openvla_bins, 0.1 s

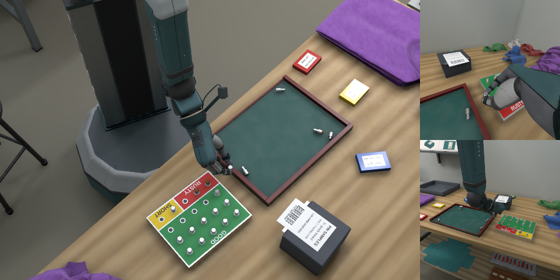R 45 67 1204, 59 51 63, -14 83 -54, 0, tips 14 36 124, 16 58 125, 7 45 64. Camera 1133, -1 -54 -84

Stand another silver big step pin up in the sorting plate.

116 142 126 127 132 133 1 128 128 128 128 128 128 128 128 128
